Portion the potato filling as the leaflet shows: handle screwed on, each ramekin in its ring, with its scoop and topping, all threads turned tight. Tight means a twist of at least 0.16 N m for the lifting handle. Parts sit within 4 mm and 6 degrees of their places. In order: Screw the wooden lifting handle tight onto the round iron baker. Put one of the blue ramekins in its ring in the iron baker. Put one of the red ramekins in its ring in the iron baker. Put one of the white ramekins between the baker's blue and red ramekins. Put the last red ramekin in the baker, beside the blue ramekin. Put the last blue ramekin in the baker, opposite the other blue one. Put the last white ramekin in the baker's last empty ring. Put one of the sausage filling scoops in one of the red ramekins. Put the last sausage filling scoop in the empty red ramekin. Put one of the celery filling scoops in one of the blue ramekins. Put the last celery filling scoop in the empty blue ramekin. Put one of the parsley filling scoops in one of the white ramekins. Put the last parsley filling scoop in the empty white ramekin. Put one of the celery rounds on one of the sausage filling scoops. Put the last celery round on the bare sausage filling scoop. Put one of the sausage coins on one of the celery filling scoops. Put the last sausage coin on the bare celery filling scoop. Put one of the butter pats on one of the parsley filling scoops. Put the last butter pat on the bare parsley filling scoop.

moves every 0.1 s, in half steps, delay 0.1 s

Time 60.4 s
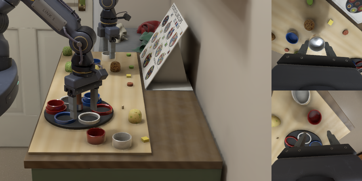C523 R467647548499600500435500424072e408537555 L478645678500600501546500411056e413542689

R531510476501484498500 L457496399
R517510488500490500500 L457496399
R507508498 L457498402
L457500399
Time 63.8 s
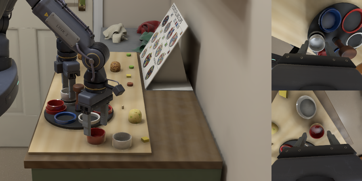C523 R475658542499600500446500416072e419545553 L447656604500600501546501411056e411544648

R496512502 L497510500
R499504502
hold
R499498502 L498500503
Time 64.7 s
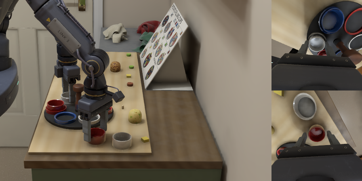C523 R475662542500600500446500416072e421547553 L447659604500600500546500411056e412545647

hold
hold
hold
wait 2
R500488507 L497486500
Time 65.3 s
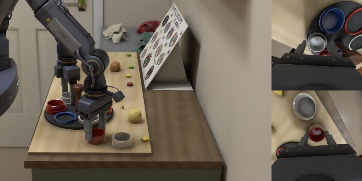C523 R475662542500600500446500416057e421547553 L447659604500600500546500411072e412545647

R499470514 L499464502
R499456534498498499500 L501454521
R500456563500492500500 L506462555500502500500
R503460585500486500500 L512474587
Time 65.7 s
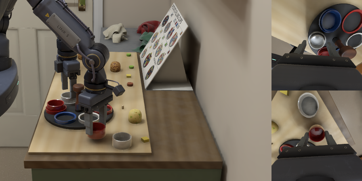C523 R475657546500600500447500415057e418544554 L447653605500600500546500411072e409542651

R503464598500482500500 L515482602500504500500
R503468605500482500500 L514486607500504500500
R502474610500480500500 L513488611500504500500
R502482602500480500500 L513490611500504500500
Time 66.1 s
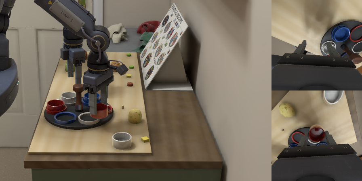C523 R476649565500600500457500410057e415541562 L450649625500600500544500410072e407538665

R504488591500482500500 L515492609500504500500
R501496568500484500500 L514492607500504500500
R499504544501488498500 L514494607503506500500
R499508524 L514494607503506500500
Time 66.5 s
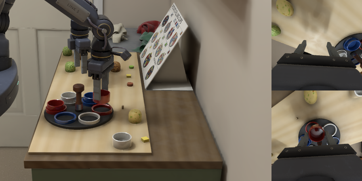C523 R477647585500600499470499405057e416540570 L454647649500600499541499409072e404535679

R500506510500496500500 L515496609
R499502504500498500500 L515498609500504500500
L515498609500504500500
R498500499 L516498608500504500500
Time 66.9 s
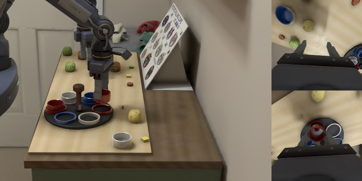C523 R477648588500600500473500404057e417541571 L457647672500600500538500407072e401535690

L516500608500504500500
L513504598501504498500
L510506586501504498500
L507508566
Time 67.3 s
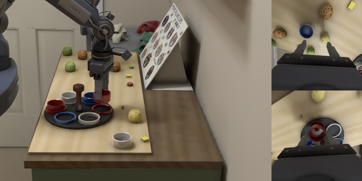C523 R477648588500600500473500404057e417541571 L460647694500600499535500406072e401537699

L506510542502502501500
L505508524
L501504511
L498502503
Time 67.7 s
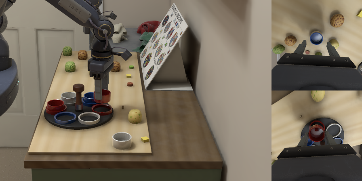C523 R477648588500600500473500404057e417541571 L462649705499600500533500406072e402540702

hold
hold
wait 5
R497500498 L498498496
hold
